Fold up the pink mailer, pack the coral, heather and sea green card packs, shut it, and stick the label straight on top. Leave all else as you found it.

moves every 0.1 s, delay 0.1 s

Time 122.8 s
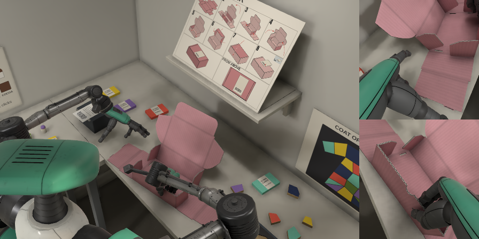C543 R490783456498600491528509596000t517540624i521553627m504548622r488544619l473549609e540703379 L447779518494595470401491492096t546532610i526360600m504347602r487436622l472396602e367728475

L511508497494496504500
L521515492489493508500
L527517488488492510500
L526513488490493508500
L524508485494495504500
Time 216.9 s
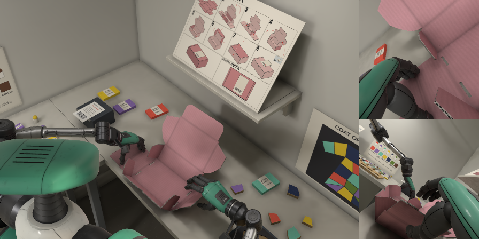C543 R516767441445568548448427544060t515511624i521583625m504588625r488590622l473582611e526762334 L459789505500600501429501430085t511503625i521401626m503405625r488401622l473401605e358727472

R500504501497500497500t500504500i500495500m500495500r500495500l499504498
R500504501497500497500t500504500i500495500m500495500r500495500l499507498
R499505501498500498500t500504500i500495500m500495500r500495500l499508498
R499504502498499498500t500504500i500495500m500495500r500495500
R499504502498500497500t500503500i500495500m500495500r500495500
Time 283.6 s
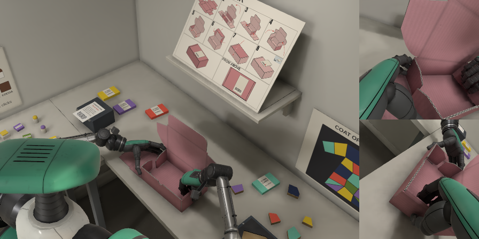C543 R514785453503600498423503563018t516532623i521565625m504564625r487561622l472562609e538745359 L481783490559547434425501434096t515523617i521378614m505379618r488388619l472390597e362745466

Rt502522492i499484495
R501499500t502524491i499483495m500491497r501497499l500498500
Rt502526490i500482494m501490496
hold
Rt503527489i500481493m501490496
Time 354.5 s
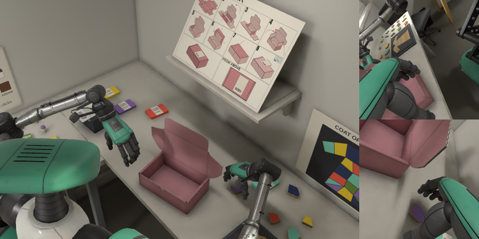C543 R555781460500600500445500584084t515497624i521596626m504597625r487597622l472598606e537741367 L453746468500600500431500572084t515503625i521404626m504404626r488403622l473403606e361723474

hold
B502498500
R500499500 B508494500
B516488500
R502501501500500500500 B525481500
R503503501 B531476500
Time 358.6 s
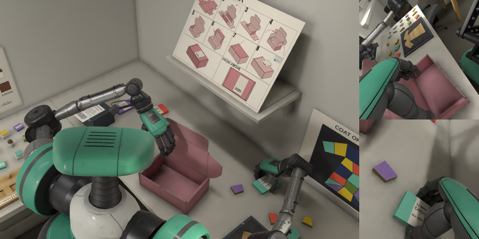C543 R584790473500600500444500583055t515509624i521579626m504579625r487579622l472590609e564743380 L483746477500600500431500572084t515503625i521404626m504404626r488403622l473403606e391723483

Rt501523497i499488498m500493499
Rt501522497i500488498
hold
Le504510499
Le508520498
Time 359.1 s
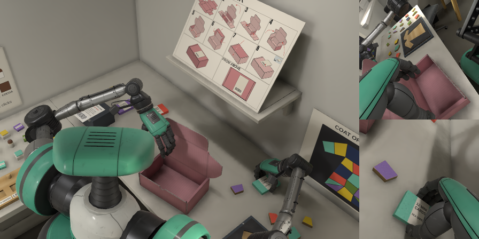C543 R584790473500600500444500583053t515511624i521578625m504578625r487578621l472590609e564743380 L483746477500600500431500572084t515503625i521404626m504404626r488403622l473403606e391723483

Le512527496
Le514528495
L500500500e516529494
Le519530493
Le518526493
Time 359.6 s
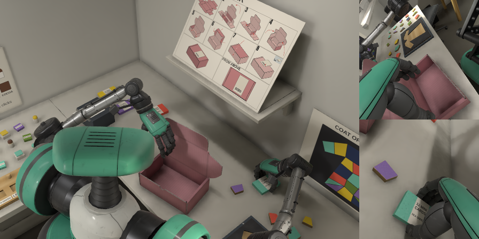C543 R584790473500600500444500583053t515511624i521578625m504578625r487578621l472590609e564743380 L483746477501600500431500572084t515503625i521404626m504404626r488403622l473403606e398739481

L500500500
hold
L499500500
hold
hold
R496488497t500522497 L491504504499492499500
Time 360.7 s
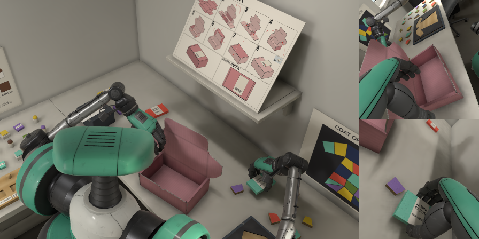C543 R574780465501600500442500581053t515511624i521578625m504578625r487578621l472590609e567744371 L474750482505600499413505550084t515503625i521404626m504404626r488403622l472403606e385742474

R457485462500497501500e506500458 L477509511500480497500e460492475
R456485462499497501500e505496460 L476510511500480497500
R456484462499496501500 L477510511499480497500
R457485463499496501500 L477510510499480497500
R457486468500497501500 L477510510499480497500
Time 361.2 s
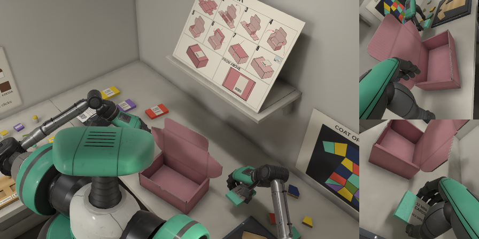C543 R553772446501600500437500578053t515511624i521578625m504578625r487578621l472590609e570744350 L463755487511599500402511517084t515503625i521404626m504404626r488403622l472403606e366739461

R456488477500497501500 L477510511499480497500
R455491495500496500500 L477510511499481497500
R454495514499496500500 L478510510499482498500
R453497529499496501500 L484508508499487499500
R454499535500496501500t499522497 L490505505499492499500
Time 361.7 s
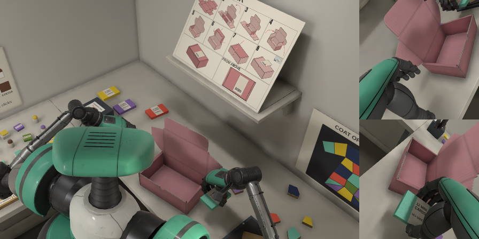C543 R530768442501600500432500574053t515511624i521578625m504578625r487578621l472590609e569745348 L452759493517599503403517483084t515503625i521404626m504404626r488403622l472403606e361750444

R454499537500496501500 L495502502500496500500
R454499537500496500500
R455501537500496500500
R458505535501497500500
R467515530501498500500
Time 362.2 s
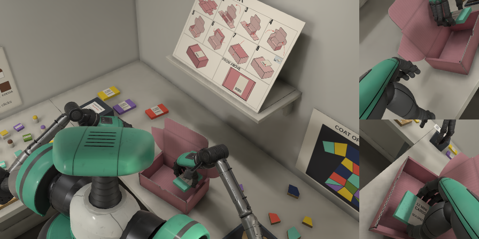C543 R507768461500600499427501569053t514511624i521578625m504578625r487578621l472590609e561751375 L450760494517599504404517478084t515503625i521404626m504404626r488403622l473403606e361752440

R476525524
R487534515
R495537508
R500535503
R500530501
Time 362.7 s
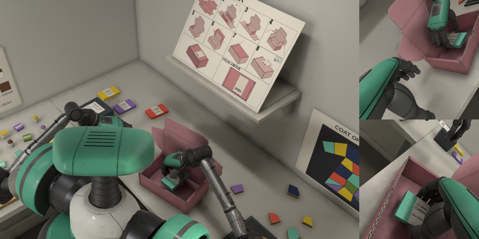C543 R498782470500600499426501568053t514511624i521578625m504578625r487578621l472590609e553755384 L450760494517599504404517478084t515503625i521404626m504404626r488403622l473403606e361752440

R501520500
R500512499
hold
hold
Rt501516498i500492499m500495499r500498500 L513506519498494502500t500504500i500496500m500496500r500496500l500497499
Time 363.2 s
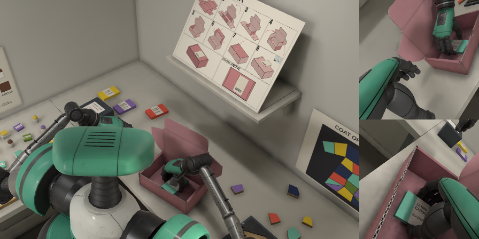C543 R498789470500600500426500568052t514511624i521578625m504578625r487578621l472590609e552758381 L450760493517599504404517479084t515503625i521404626m504404626r488403622l473403606e361752440

Rt500506500i500497500m500498500r500499500 L526512539497489505500t500509499i500491499m500490500r500491500l499493497
R500499500t500499500i500501500m500501500r500501500 L532515550497486506500t500508498i500492498e513470555
R501495501t500499500l500501499 L531516551498486506500r500495499e522480549
R501484500t500499500i500502500m500502500r500502500l500502499 L531516548498486505500e535498541
R500471500t500499500i500502500m500503500r500503500l500504499 L535514545499488504500l500499499e547512534
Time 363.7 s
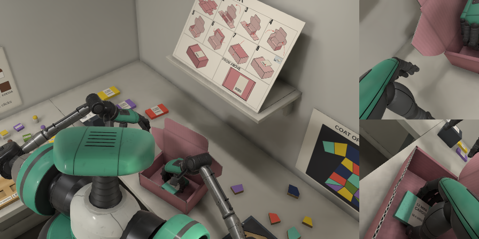C543 R498789470500600500426500568057t514508624i521580625m504580625r487579621l472589609e552758381 L463767513507600501409507460096t515511623i521397625m504394626r488394622l472397603e366742459

R499460499t500495500i500507500m500507500r500508500l499507497 L542514538499492503500
R498455497t500491500i500512500m500512500r500512500l499510496 L547514533500495502500
R493455490t500493500i500511500m500511500r500511500l500508497 L550514530500496501500
R488459483l500504498 L551513529501497501500
R484468476m500502500l501499500 L552513528501498501500
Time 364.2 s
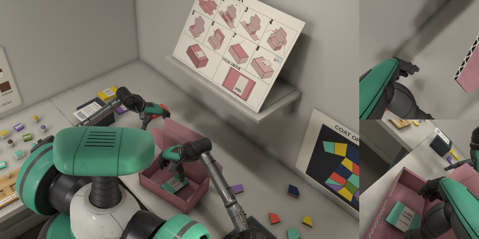C543 R497768468500600500426500568077t514500624i521592626m504592625r487593621l472599605e554752386 L484774531502600499414501449096t515512623i521397625m504394626r488393621l472399604e392749473

R483475475t501500500l500499501 L552513528501498501500
R489487483l500499500 L549513526500498501500
R495495493l499499500 L544512523500498500500
Rl500498501 L531508517
Rl500497502 L519505510501499500500
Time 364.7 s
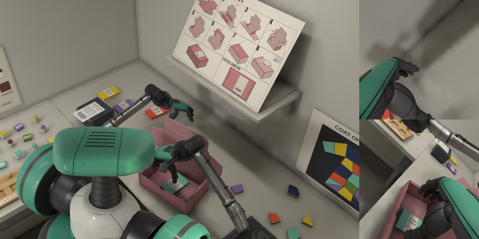C543 R491760460500600500427500568079t515500624i521593625m504593625r487594621l472596606e555751386 L508780544500600499415499447096t515512623i521396625m504394626r488393621l472399604e421746479

Rl500498501 L508501504
Rl500501500 L503500500
Rl500502499
hold
hold
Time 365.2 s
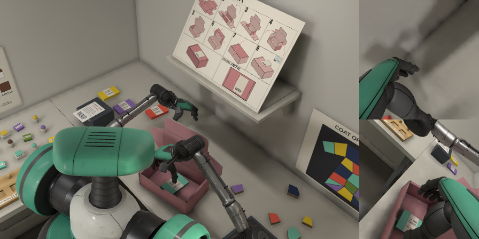C543 R491760460500600500426500568079t515500624i521593625m504593625r487594621l473594607e555751386 L511781546500600499416500446096t515512623i521396625m504394626r488393621l472399604e428744479

hold
hold
R499499500
hold
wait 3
B500506500
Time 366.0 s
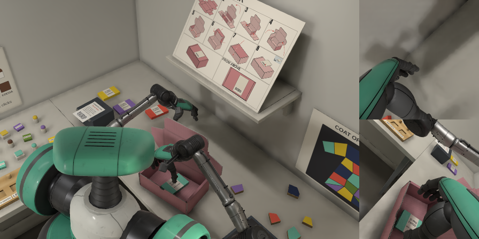C543 R491760460500600500426500568079t515500624i521593625m504593625r487594621l473593608e555750387 L511781546500600500416500446096t515512623i521396625m504394626r488393621l472398604e427744479

B503518500
B506534500
B508548500
B509557500
B510560499
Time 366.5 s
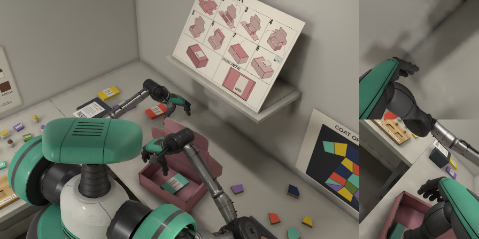C543 R478760472500600500426500568079t515500624i521593625m504593625r487594621l473593608e542751399 L498781558500600500416499446096t515512623i521396625m504394626r488393621l472398604e415744491

B509555499
B507545500
B505531500
B503515500
hold
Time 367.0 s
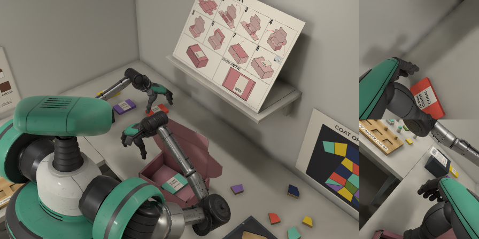C543 R463760487501600499427501568079t515500624i521593625m504593625r487594621l473593608e528750413 L483781573500600499416500446096t515512623i521396625m504394626r488393621l472398604e401744505

hold
hold
hold
hold
hold
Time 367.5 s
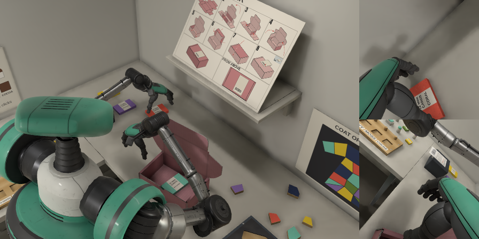C543 R464760486500600500427500568079t515500624i521593625m504593625r487594621l473593608e528750413 L484781572500600499416500446096t515512623i521396625m504394626r488393621l472398603e400744505

R500500499
hold
hold
hold
Ll500498499
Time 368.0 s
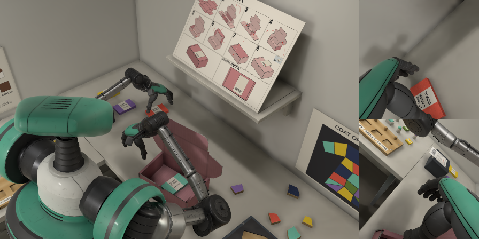C543 R464760486500600500427500568079t515500624i521593625m504593625r487594621l473593608e528751413 L484781572500600500416500446096t515512623i521396625m504394626r488393621l472397603e400744506

hold
hold
hold
L493500500
L488500500
L489500501
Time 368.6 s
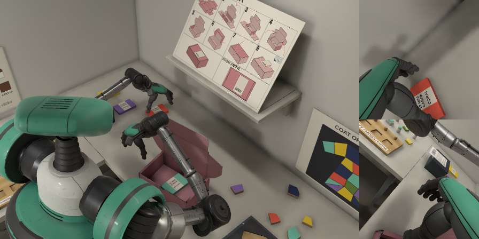C543 R464760486500600500427500568079t515500624i521593625m504593625r487594621l473593608e528751413 L483781572500600500416500446096t515512623i521396625m504394626r488393621l472396602e400744506

hold
hold
hold
hold
hold
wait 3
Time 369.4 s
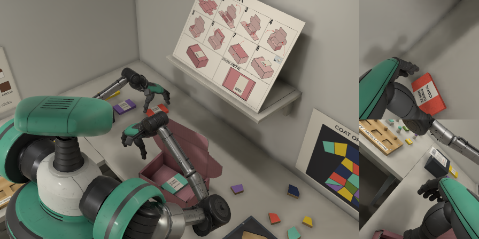C543 R464760486500600500427500568079t515500624i521593625m504593625r487594621l473593608e528751413 L480781573500600499416500446096t515512623i521396625m504394626r488393621l472396602e397745506

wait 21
L499511501
L499521503501499500500
L499523502
L500515501
L500508500
hold
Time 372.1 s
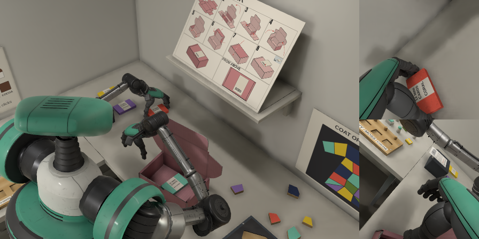C543 R464760486500600500427500568079t515500624i521593625m504593625r487594621l473593608e528751413 L480788574500600500416500446096t515512623i521396625m504394626r488393621l472396602e398747504

hold
hold
hold
Lt500494502i500502501m500501500r500503500l500501501
Lt500489502i500505501m500505500r500506500l500503502
L500501500r500506500
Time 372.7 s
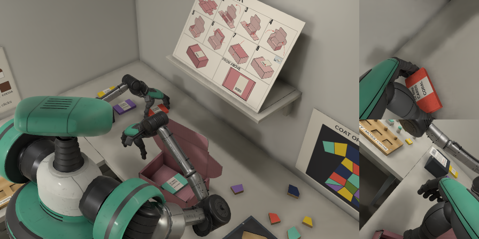C543 R464760486500600500427500568079t515500624i521593625m504593625r487594621l473593608e528751413 L480789574500600501416501445096t515509624i521397625m504394625r488395621l472396603e398747504

Li500505500m500505500r500506500l500503501
Lt500502500i500499500m500506500r500506500l500503502
Lm500506500r500502500l500501501
Lm500506501l500499500
Lm500507501l500502501
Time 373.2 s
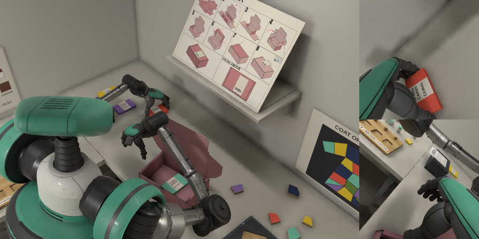C543 R464760486500600500427500568079t515500624i521593625m504593625r487594621l473593608e528751413 L480789574500600501416501446092t515506624i521398626m504400625r488402621l472400605e398747504

Ll500504502
hold
Lt500498500i500501500m500501500r500502500
Lt500489502i500505501m500503500
Lt500481502i500509502m500505500r500503501
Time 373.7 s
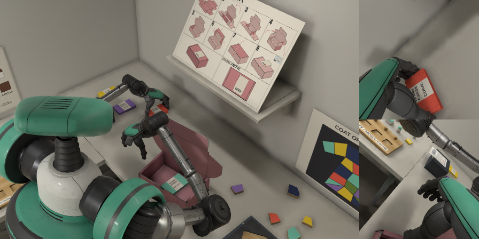C543 R464760486500600500427500568079t515500624i521593625m504593625r487594621l473593608e528751413 L480789574500600501416501446090t515506624i521400626m504402625r488403621l472404607e398747504

Lt500479502i500509502m500507501r500505501
Lm500508501
Li500510501m501509500r500504501l500501500
L500502500
Lt499481501
hold
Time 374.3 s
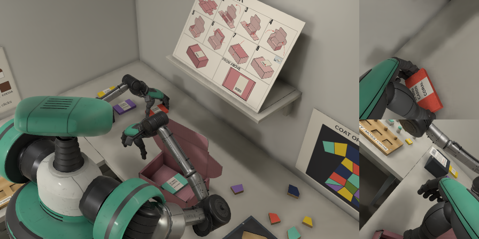C543 R464760486500600500427500568079t515500624i521593625m504593625r487594621l473593608e528751413 L480789574500600501416501446085t516503625i521403626m504403625r488403622l472405607e398747504

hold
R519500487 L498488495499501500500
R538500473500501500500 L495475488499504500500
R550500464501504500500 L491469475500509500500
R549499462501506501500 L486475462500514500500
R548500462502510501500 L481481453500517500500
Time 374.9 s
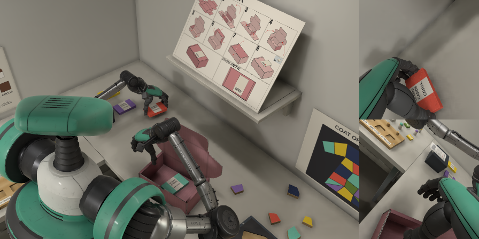C543 R476760478500600501428500569079t515500624i521593625m504593625r487594621l473593608e534751400 L479782569500600500413500450085t515503625i521403626m504403625r488403622l472405607e393747505

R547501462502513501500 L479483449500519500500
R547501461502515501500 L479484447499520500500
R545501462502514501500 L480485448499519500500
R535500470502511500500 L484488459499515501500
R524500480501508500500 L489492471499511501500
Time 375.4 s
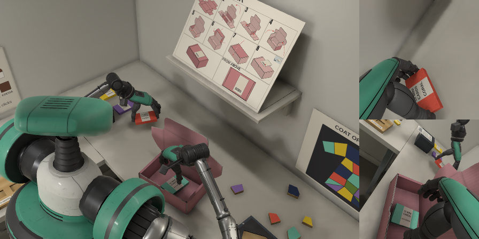C543 R499760459498600505445494583079t515500624i521593625m504593625r487594621l473593608e542742364 L469774544501600501402501480085t515503625i521403626m504403625r488403622l472405607e375751501

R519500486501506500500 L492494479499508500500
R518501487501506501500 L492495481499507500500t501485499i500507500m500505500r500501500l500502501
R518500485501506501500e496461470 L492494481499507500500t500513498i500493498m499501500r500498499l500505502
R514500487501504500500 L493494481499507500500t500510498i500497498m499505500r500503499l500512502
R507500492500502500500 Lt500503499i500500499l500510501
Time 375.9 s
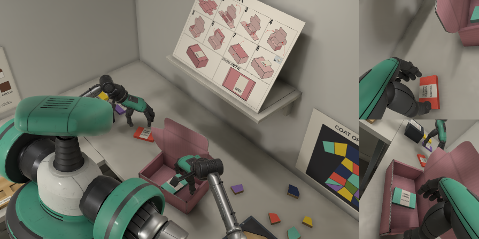C543 R510760451498600508455492589079t515500624i521593625m504593625r487594621l473592608e541724345 L464770531500600500400500495059t515485625i521411626m504411625r488406622l472407608e368751499

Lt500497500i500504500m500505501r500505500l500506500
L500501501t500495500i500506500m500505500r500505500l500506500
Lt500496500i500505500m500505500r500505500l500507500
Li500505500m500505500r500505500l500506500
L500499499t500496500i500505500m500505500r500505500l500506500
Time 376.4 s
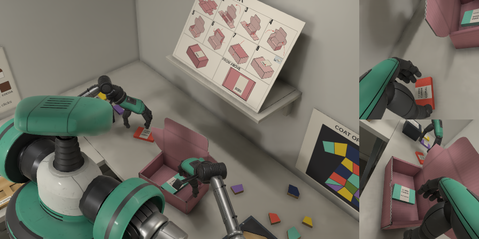C543 R512760449498600508457492590079t515500624i521593625m504593625r487594621l473592608e540722342 L462770529500600500400500499056t515488624i521414625m504419625r488413621l472422609e367751499

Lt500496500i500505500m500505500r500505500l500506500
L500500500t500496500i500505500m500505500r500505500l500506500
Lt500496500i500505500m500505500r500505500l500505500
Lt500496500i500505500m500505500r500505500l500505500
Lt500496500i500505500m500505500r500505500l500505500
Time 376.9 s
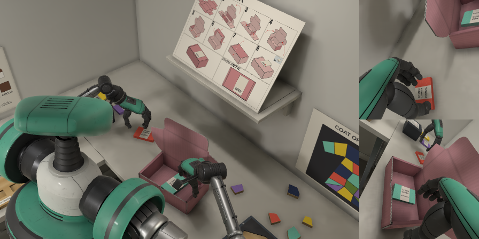C543 R511760449498600508457492590079t515500624i521593625m504593625r487594621l473592608e540722342 L462770529500600500400500499043t515482624i521421625m504427625r488421621l472431609e367751499

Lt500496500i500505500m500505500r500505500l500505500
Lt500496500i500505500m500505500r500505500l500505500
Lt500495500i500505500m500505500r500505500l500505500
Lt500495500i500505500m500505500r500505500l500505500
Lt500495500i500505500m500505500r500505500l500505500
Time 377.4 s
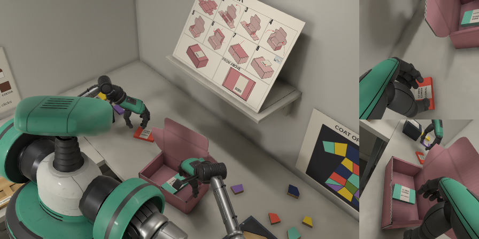C543 R511760449498600508457492590079t515500624i521593625m504593625r487594621l473592608e540722342 L462770529500600500400500499029t515476625i521429625m504435625r488428621l472439609e367751499

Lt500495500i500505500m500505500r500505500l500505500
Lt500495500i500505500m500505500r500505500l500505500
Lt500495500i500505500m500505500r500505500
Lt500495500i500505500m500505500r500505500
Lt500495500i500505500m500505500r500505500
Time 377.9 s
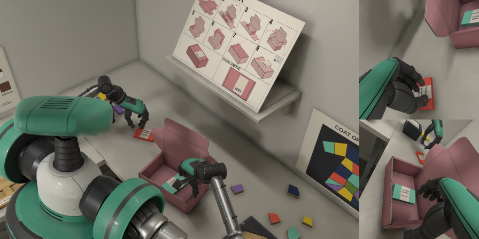C543 R511760449498600508457492590079t515500624i521593625m504593625r487594621l473593608e540722342 L462770529500600500400500499013t515469625i521437625m504443625r488436622l472447609e367751499

Lt500495500i500506500m500505500r500505500
Lt499495500i500506500r500505500
L500500500t499500500i500500499m500495500r500501500l500496500
L503507504500507500500t500507500i500493500m500488500r500493500l501489500
L508515510500514500500t500513500i500486500m500484500r500487500l500484500
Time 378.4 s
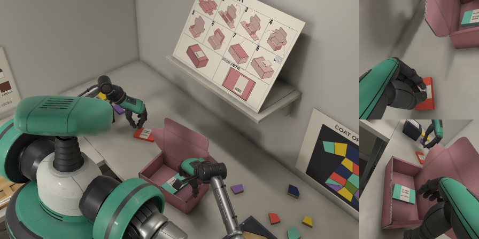C543 R511760449498600508457492590079t515500624i521593625m504593625r487594621l473592608e540722342 L462770529500600500400500499001t515462625i521445625m504448625r488443622l472446609e367751499

L511521513500519500500t500517500i500483501m500483500r500484500l500481500
L511521514500520500500t500518500i500482500m500484500r500483500l499484501
L509518512501518500500t500518500i500483500m500482500r500484500l500481500
L507514509501514499500t500518500i500483500m500482500r500484500l501483498
L504508505500508499500t500518500i500483500m500482500r500482500l501484496
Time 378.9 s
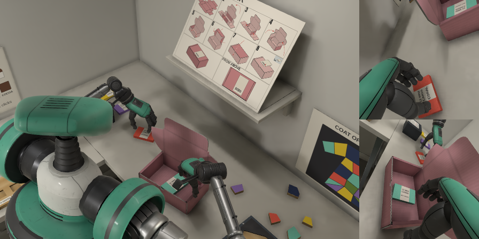C543 R512760449498600508457492590079t515500624i521593625m504593625r487594621l473592608e540722342 L467779534500600500404500528049t515485625i521420626m504421626r488420622l472419610e377751501

L502503502500503500500t500518499i500483499m500482499r500483500l500487495
Lt500515498i500488499m500484500r500487500l499488494
Li500492499r500491500
Li500496499r500494500
L499500500
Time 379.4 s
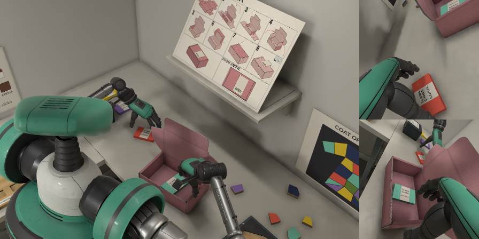C543 R511760449498600508457492590079t515500624i521593625m504593625r487594621l473592608e540722342 L468781536500600500406500535096t515511623i521396625m504394626r488396622l472399604e380751502

Le497497502
L500499500e492488507
Le488481511
Le488478511
L500500500e489478510
